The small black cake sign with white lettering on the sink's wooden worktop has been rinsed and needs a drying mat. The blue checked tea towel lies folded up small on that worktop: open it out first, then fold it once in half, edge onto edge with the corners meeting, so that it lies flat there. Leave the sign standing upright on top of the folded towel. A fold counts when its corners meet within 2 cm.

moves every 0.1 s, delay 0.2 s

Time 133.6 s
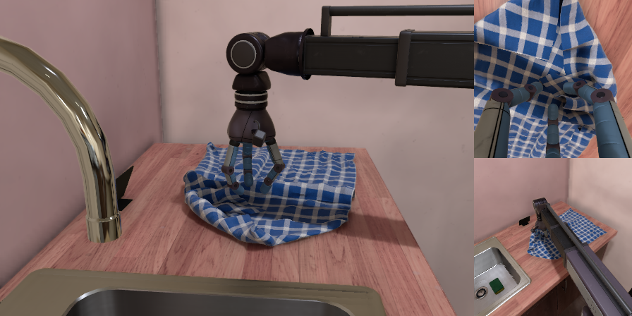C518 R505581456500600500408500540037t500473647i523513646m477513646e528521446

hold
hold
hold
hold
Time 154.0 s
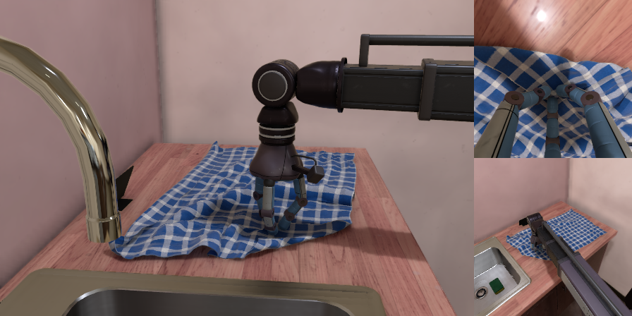C518 R515589435500600500401500488010t500488647i513507648m489506648e539527427

Rt500503498i495497497m505498497
Rt500507496i489494495m510495495
Rt500509495i486492493m514493493
Rm513493493
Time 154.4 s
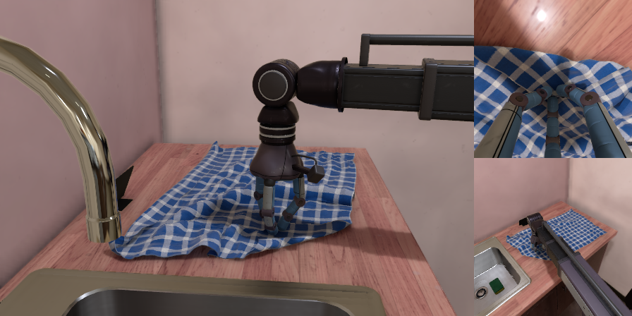C518 R515589435500600500401500488006t500491647i511506647m490505647e539527427

hold
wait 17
R500499500
R500494500e500494500
R500487500e500487500
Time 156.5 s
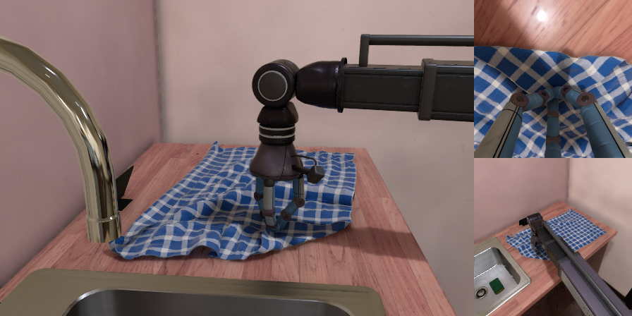C518 R515589435500600500401500488000t500494645i507503646m492505647e539527427

R500480499e500481499
R500480500e500480499
R500486500e500486499
hold
